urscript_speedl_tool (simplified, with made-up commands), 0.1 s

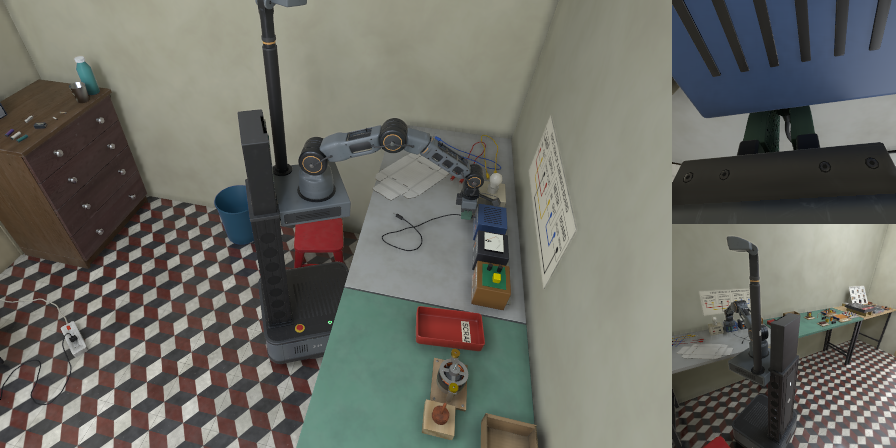R 526 1146 1262, 6 100 -1, -24 0 -97, 13. Base. Camera 1195, 0 69 72, 100 -1 0

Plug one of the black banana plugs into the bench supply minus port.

speedl(in_tool([0.031, -0.001, 0.002, -0.02, 0.06, -0.01]), a=5)
rq_move(255)
set_base([0.000, 0.000, 0.00])
